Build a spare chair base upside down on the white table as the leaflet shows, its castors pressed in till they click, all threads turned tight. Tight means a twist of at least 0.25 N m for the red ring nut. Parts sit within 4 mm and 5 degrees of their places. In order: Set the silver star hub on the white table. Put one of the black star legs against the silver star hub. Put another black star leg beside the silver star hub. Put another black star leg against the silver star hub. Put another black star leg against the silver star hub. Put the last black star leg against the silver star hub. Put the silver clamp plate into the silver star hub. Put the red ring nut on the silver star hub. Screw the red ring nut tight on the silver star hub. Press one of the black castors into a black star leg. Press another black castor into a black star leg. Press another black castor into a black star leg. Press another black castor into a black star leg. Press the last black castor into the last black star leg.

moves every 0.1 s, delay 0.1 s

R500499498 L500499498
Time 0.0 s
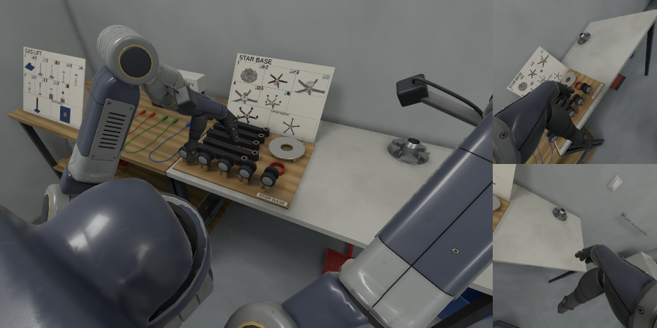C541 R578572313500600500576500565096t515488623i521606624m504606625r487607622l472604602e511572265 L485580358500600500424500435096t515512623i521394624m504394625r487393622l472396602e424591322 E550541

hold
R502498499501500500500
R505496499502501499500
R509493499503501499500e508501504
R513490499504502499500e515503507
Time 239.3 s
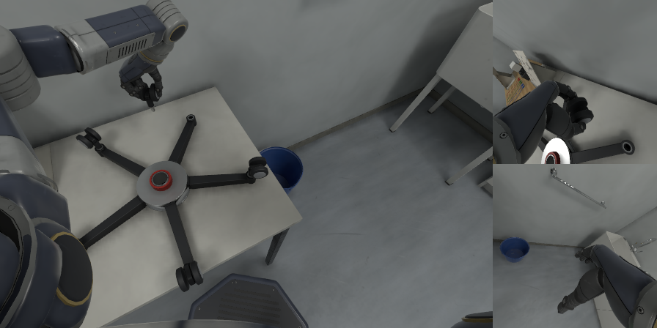C558 R624567325500600500515500599096t515488623i521606624m504606625r487607622l472604602e631567243 L432620384500600500600500496041t515482624i524426625m506426626r490458556l478459551e416553319 E509558

B503502462
B502501471
B502501479
B501501488
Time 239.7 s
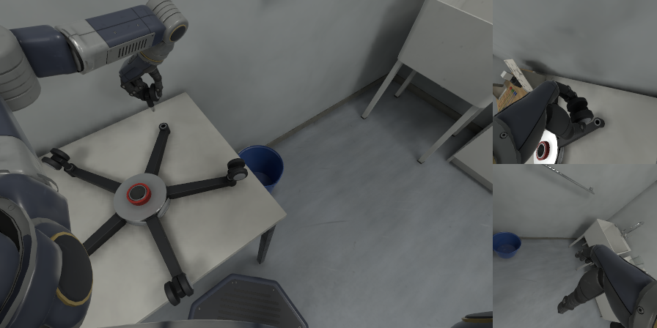C558 R624567325500600500515500599096t515488623i521606624m504606625r487607622l472604602e631567243 L433620384500600500600500496041t515482624i524426625m506426626r490458556l478459551e416553319 E509558

hold
hold
hold
hold
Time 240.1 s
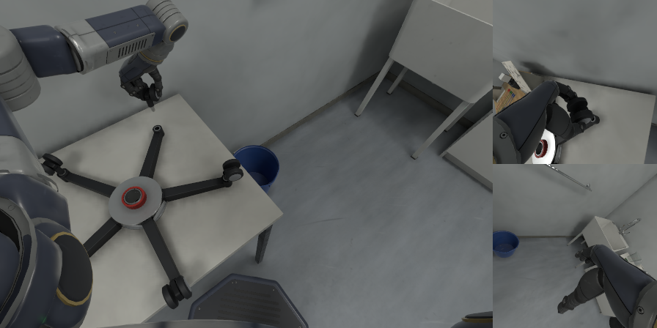C558 R624567325500600500515500599096t515488623i521606624m504606625r487607622l472604602e631567243 L432620384500600500600500496041t515482624i524426625m506426626r490458556l478459551e416553319 E509558

hold
L497507499
L494515498500499500500
L492521498500498500500
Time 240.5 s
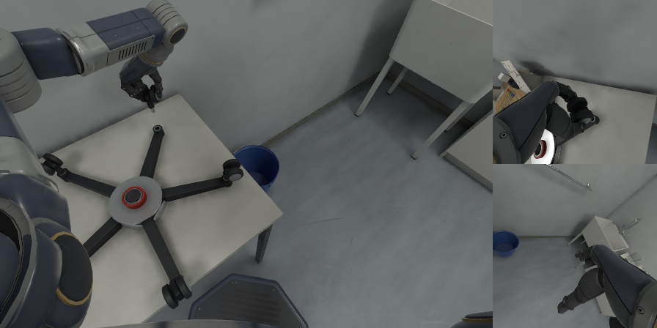C558 R624567325500600500515500599096t515488623i521606624m504606625r487607622l472604602e631567243 L432622384500600500600500496041t515482624i524426625m506426626r490458556l478459551e416554319 E509558

L491525498500497500500
L494525499
L497522499e504511502
L499518499e504509502
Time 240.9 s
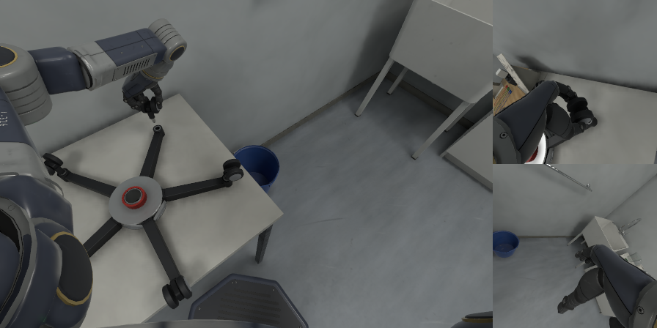C558 R624566325500600500515500599096t515488623i521606624m504606625r487607622l472604602e631567243 L429633383500600499600500500041t515482624i524426625m506426626r490458556l478459551e416560319 E509558

L500514499e503506500
L500512499
L499511499
L499512498
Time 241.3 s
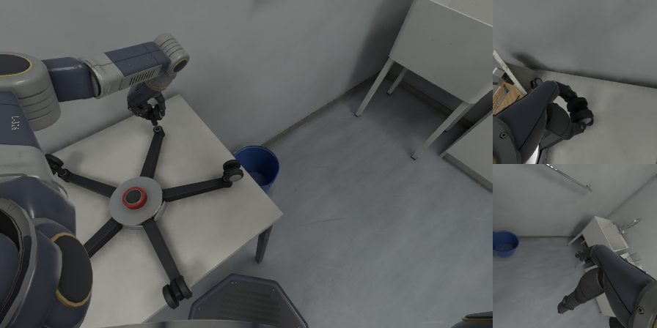C558 R624567325500600500515500599096t515488623i521606624m504606625r487607622l472604602e631568243 L429640383500600500600500500041t515482624i524426625m506426626r490458556l478459551e417564320 E509558

L500510499
L500509499
L500508499
L499507499
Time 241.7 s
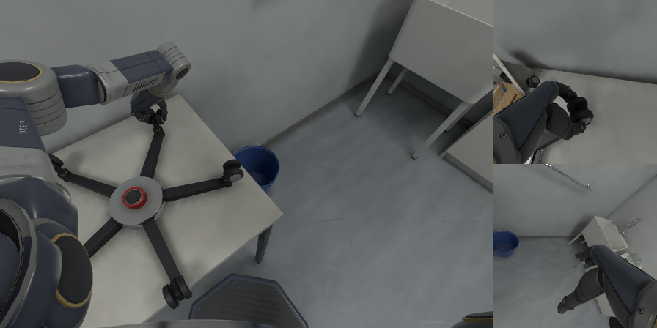C558 R624567325500600500515500599096t515488623i521606624m504606625r487607622l472604602e631568243 L429645383500600500600500500041t515482624i524426625m506426625r490458556l478459551e418567320 E509558

L499509499
L500511499
L500512499
hold
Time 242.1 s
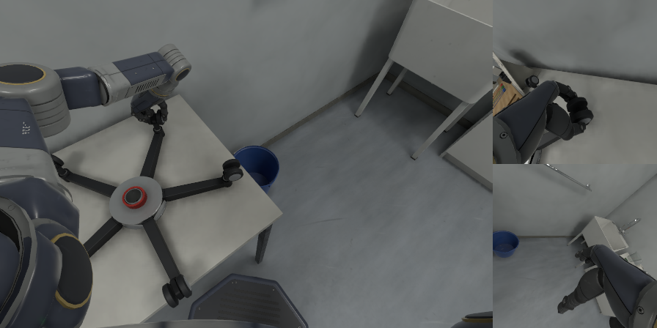C558 R624567326500600500515500599096t515488623i521606624m504606625r487607622l472604602e631568244 L429645384499600500600501500041t515482624i524426625m506426625r490458556l478459551e418568321 E509558

hold
L499505498
L499499498
L500498499
L500497499
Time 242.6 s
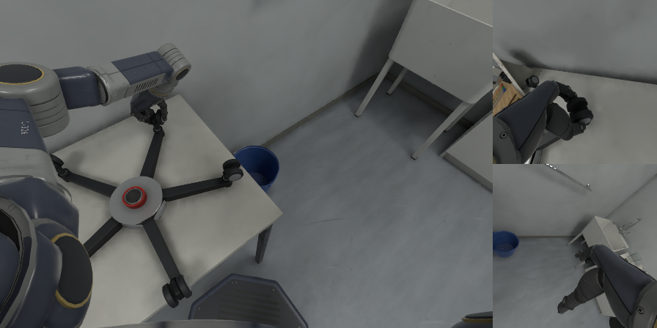C558 R624567326500600500515500599096t515488623i521606624m504606625r487607622l472604602e631568244 L429645384500600500600500500041t515482624i524426625m506426625r490458556l478459551e418568320 E509558

L500496499
hold
hold
L500499499
hold
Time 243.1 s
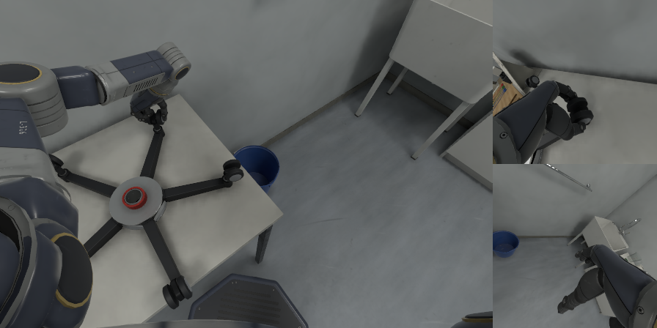C558 R624567325500600500515500599096t515488623i521606624m504606625r487607622l472604602e631568243 L429645383500600500600500500041t515482624i524426625m506426626r490458556l478459551e418568320 E509558

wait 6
Lt503469491i498516496m499516494r500499500
Lt501491499i499505499m500505499
Lt500501500i500499500m500499500r500501500
Lt500502500i500498500m500498500r500501500
Lt500503500i500497500m500497500
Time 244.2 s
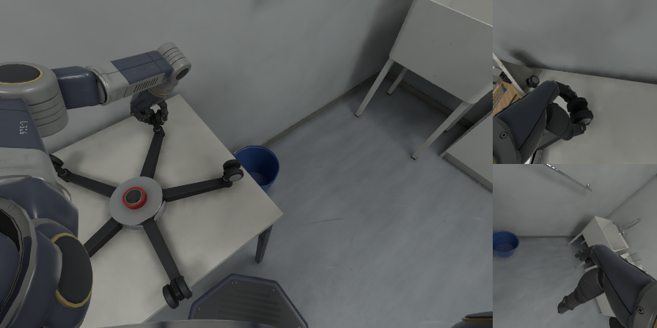C558 R624567325500600500515500599096t515488623i521606624m504606625r487607622l472604602e631568243 L429645383500600500600500499045t515484624i524424625m506424626r490458556l478459551e418568320 E509558

Lt500504500i500496500m500496500
L499500499t500511500i500488500m500488500r500501502l501502502
Lt500509500i500490500m500490500r500501506l500502505
Lt500506500m500493499l500501504
